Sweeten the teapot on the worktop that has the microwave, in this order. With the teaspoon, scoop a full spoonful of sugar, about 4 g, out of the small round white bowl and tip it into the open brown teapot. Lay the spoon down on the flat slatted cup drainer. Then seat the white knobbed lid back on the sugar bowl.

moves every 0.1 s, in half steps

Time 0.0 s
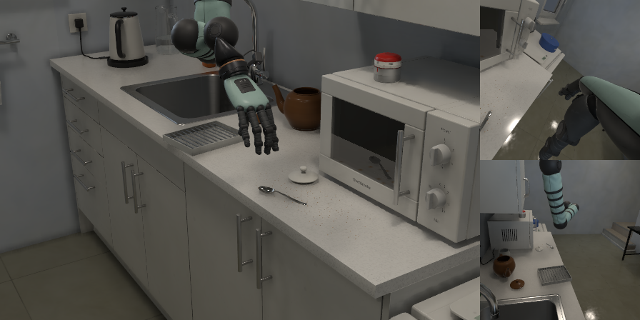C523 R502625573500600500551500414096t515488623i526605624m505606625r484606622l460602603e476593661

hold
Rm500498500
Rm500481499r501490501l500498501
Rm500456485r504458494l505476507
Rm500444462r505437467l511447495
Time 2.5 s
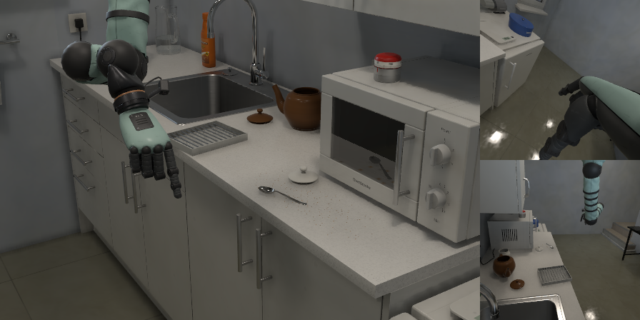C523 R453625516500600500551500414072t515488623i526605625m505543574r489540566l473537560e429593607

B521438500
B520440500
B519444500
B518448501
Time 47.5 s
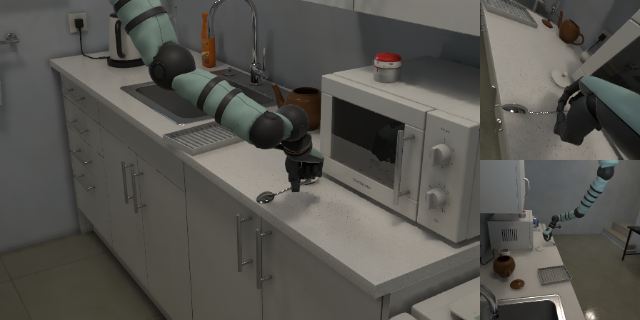C523 R527666595500600500539500592000t515540607i521552608m505545563r488542556l472539551e458588583

R511516508500522500500
R512516507500522500500
R510520507501520498500
R508522506501516498500
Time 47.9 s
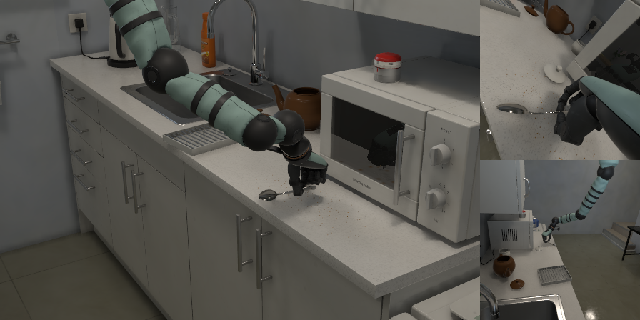C523 R530670597500600500553500585000t515540607i521552608m505545563r488542556l472539551e454591586

R505516503498510499500
hold
hold
hold
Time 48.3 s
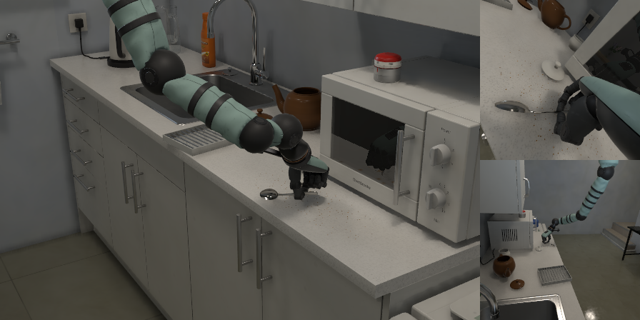C523 R531672597500600500557500582000t515540607i521552608m505545563r488542556l472539551e453591588

R500502500t501505498i499495498r500501499l500501499
Rt502508496i500493496
Rt502510495i499491495
hold
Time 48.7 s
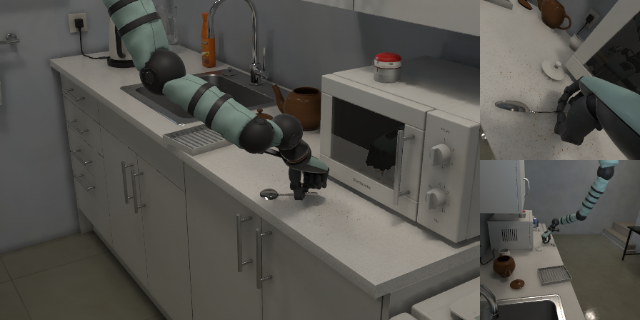C523 R531673597500600500557500582000t515541607i521552608m505545563r488543556l472540551e453591587

hold
R500494500i499491495
R500486500
R500478500
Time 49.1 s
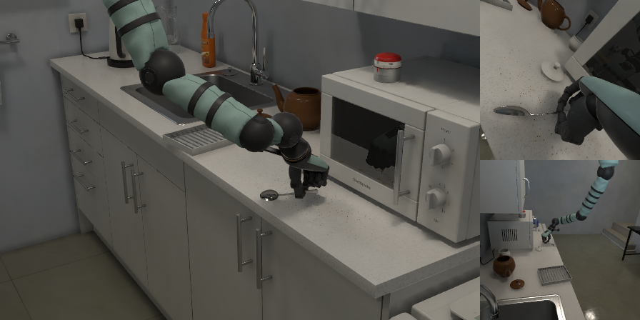C523 R531671597500600500557500582000t514541607i521551608m505545563r488543556l472540551e453592588

R500474500
R500470500
R498466499
R500472500
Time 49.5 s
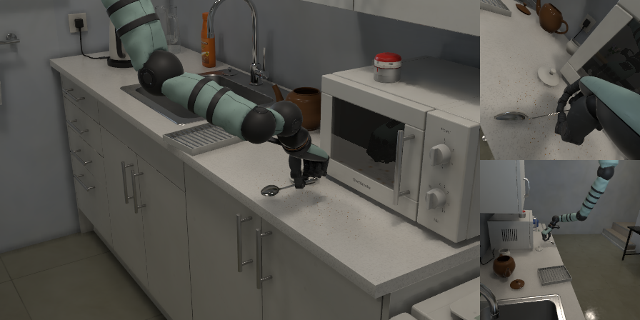C523 R530664597500600499557500582000t514541607i521551608m505545563r488543556l472540551e452592588

R501486498
hold
R500500500
R499500502502500501500
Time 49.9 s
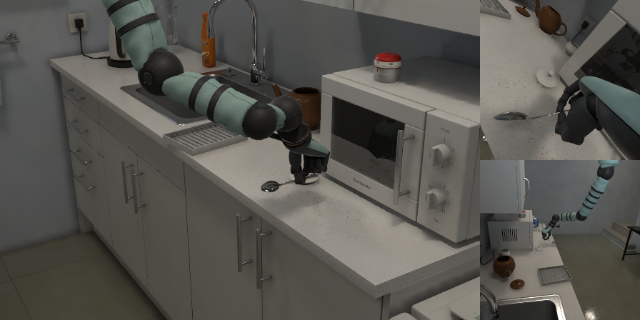C523 R531662597500600500557500582000t514541607i521551608m505545563r488543556l472540551e452592587

hold
Rt504510496i499490494
hold
hold
